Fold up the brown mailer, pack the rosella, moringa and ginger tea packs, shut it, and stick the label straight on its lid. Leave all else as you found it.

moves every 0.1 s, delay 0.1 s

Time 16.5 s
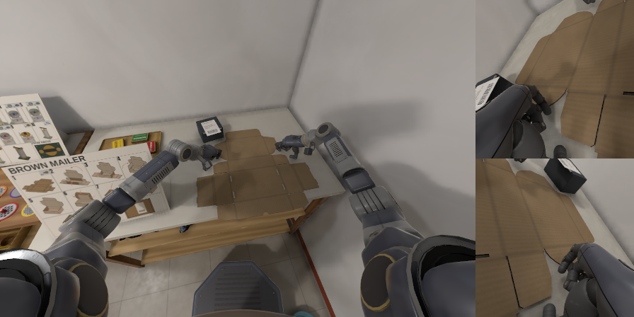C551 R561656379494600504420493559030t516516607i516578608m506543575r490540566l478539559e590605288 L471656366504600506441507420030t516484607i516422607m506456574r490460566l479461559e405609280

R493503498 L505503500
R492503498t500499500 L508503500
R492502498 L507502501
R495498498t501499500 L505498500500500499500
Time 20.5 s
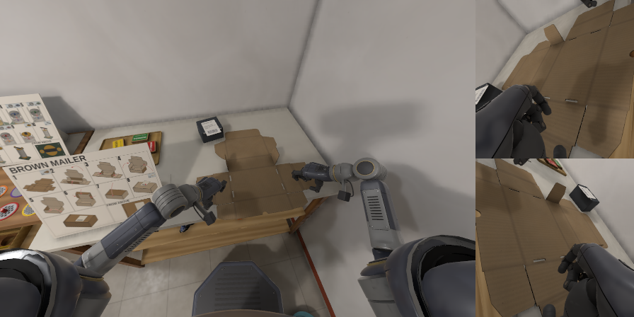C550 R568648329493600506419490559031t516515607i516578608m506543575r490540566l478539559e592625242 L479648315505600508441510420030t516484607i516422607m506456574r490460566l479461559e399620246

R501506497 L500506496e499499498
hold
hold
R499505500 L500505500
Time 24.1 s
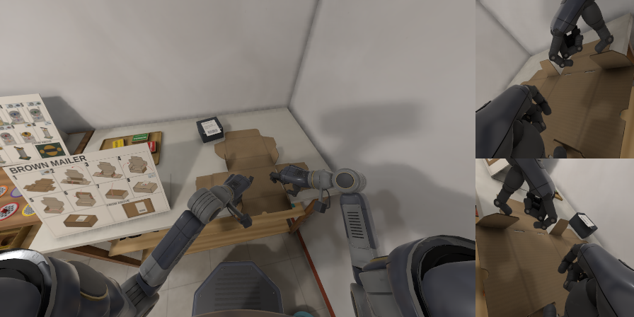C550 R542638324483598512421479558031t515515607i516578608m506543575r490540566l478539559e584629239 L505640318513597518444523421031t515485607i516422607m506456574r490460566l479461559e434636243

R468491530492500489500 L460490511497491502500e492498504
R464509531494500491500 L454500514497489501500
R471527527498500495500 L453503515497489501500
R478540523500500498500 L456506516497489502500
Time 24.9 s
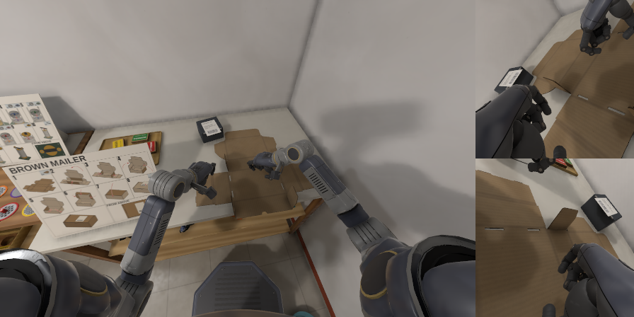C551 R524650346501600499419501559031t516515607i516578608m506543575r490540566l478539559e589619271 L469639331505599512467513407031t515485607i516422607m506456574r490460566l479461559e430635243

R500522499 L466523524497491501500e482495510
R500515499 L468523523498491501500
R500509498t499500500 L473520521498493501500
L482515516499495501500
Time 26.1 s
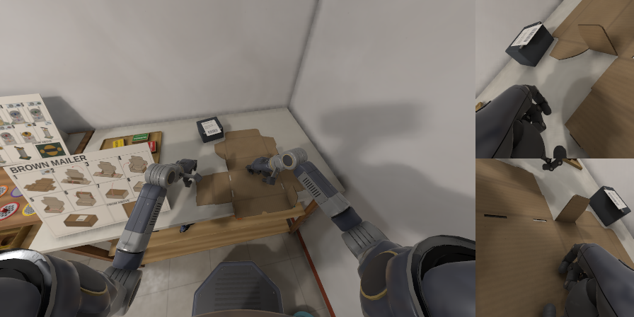C550 R524658347501600500419500559030t516516607i516578607m506543575r490540566l478539559e587621270 L450654346501600507484507401031t515485607i516422607m506456574r490460566l479461559e423633248

Rt499499501 L503512502
L505507501
L507504501
L508504502t502500500
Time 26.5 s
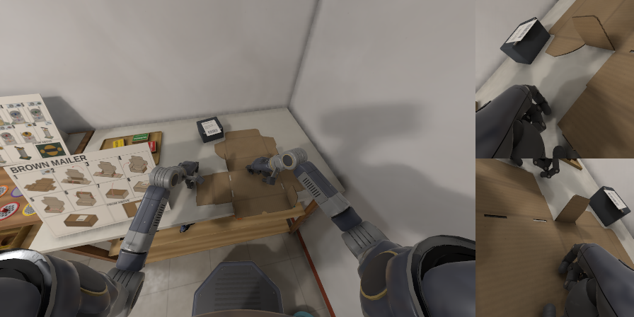C550 R524658347501600501419500559030t516516607i516578607m506543575r490540566l478539559e587621271 L451658347501600507484507401030t514484607i516422607m506456574r490460566l479461559e425633248

L507502502
L505497501t503501500
L504492500t504501500
L505486500
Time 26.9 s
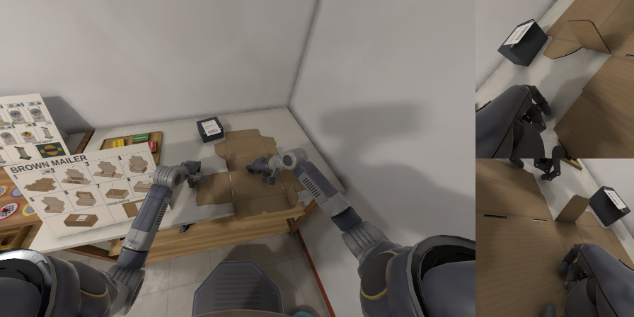C550 R524658347501600501420500559030t516516607i516578607m506543575r490540566l478539559e587621271 L453658348500600507484507401030t514484607i516422607m506456574r490460566l479461559e424633249

L508483500t505501500
Rt498499500 L511481501
L514482501t506500500e490493516
L517482502
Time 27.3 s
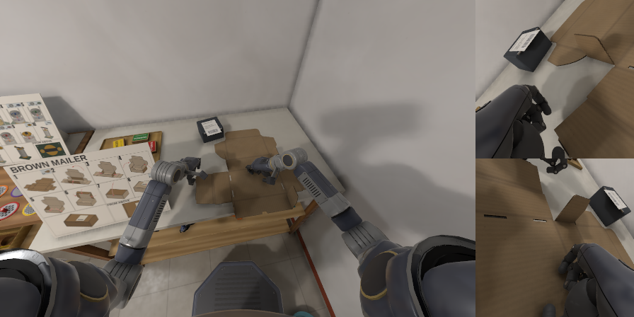C550 R524658347501600500420501559030t516515607i516578607m506543575r490540566l478539559e587621270 L454652348500600507484507401031t513485607i516422607m506456574r490460566l479461559e422632253

Ri499501501 Lt508500499
L500504499
Ri499502501 L489514497t508500499
L485517496t507500499
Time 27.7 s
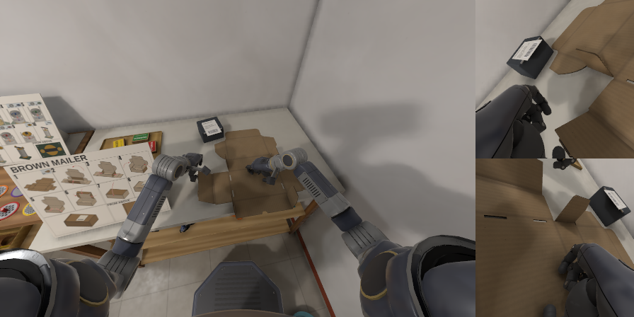C550 R524658347501600501420500559031t515515607i516578607m506543575r490540566l478539559e587621270 L456648348501600507484507402030t515484607i516422607m506456574r490460566l479461559e420630256

L487518496
Rt500500501 L492521498t501501500
L497518500t496501500
L499510500t495501500
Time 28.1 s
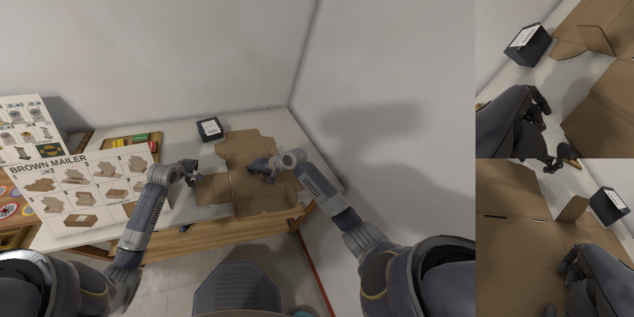C550 R523658347501600501419500559030t515515607i516578607m506543575r490540566l478539559e587621270 L451654347501600507484507402030t522484607i516422607m506456574r490460566l479461559e423633248

Lt496500500
Lt498500500
hold
hold
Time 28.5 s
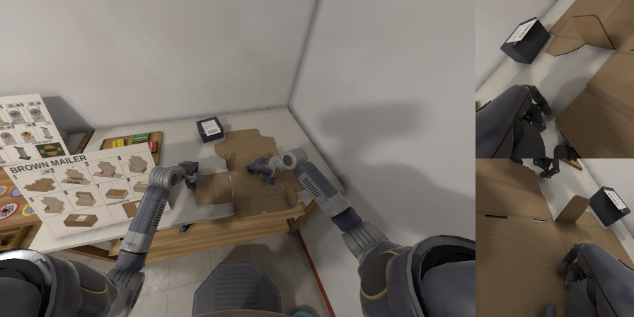C550 R524658347501600501419500559030t516516607i516579607m506543575r490540566l478539559e587621270 L450658347501600507484507401030t516484607i516422607m506456574r490460566l479461559e425633247

hold
L500500501
hold
L500500501
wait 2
L503500501
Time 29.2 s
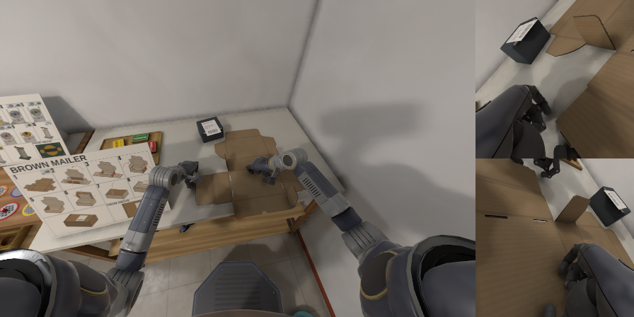C550 R524658347501600501419500559030t516516607i516579607m506543575r490540566l478539559e587621270 L450658347501600507484507401030t516484607i516422607m506456574r490460566l479461559e424633248

L506499501
L507498501
Rt500499501i499501502 L507497501
L505491501501500499500
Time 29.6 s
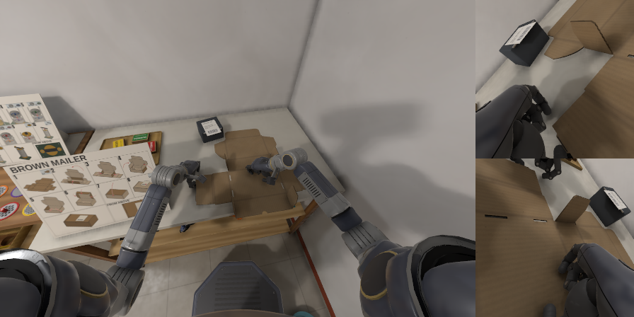C550 R524658347501600501419500559030t516516607i516579607m506543575r490540566l478539559e587621270 L453658348501600507484507401030t516484607i516422607m506456574r490460566l479461559e424633249

L504484501502500499500
Rt501499500 L504480500503500499500
L505480500503500499500e495497503
L506480501504500500500e494497504
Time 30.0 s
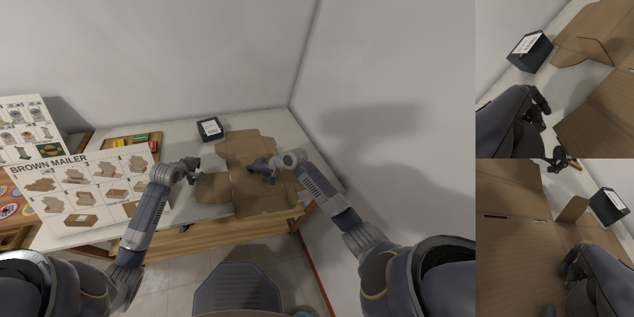C550 R524658347500600501419500559030t516515607i516578608m506543575r490540566l478539559e587621270 L454652348502599510484510402030t515484607i516422607m506456574r490460566l479461559e423633250

L507480501504501500500t502500500
Ri500503501 L510478501504503499500
L513475501505504499500
L517475502505507499500
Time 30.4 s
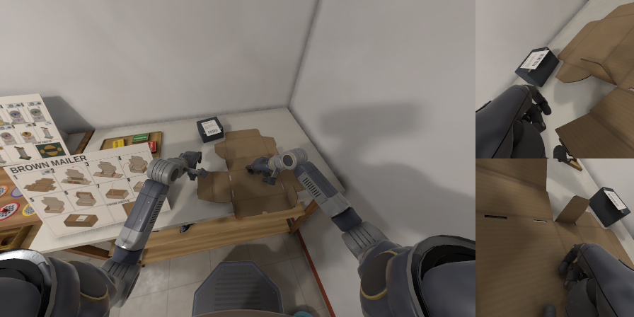C550 R524658347500600501419500559031t516515607i516578608m506543575r490540566l478539559e587621270 L457643349503599516482516403030t516484607i516422607m506456574r490460566l479461559e421631252

Ri499503501 L520476502505510499500
L524475502505511498500
L528476503504512498500
L532478504502513499500
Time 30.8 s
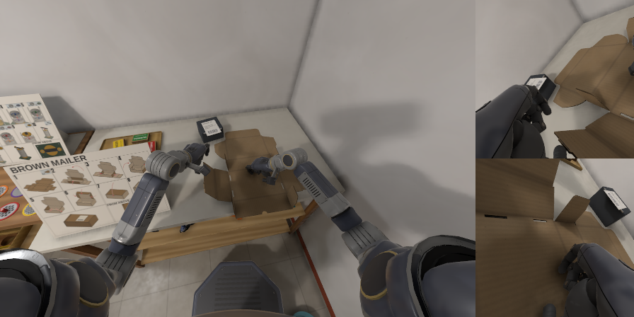C550 R524658347501600501419500559030t516515607i516578607m506543575r490540566l478539559e587621270 L466632350508597523470524408030t516485607i516422607m506456574r490460566l479461559e418629258

L534481504500513500500e490482533
L536485504500513500500e494482533
L537489504500512500500e501485529
L538496505500510499500e507489525
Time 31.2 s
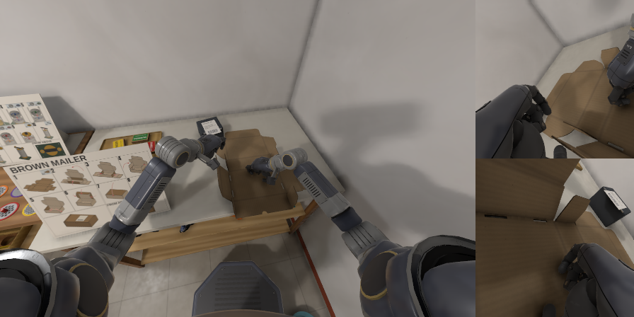C550 R524658347501600501419500559031t516515607i516578607m506543575r490540566l478539559e587621270 L483622351513597522450525417030t516485607i516422607m506456574r490460566l479461559e414621272

L538503505500507499500
L537510506
L531511505501501500500
Rt500499501 L502502500
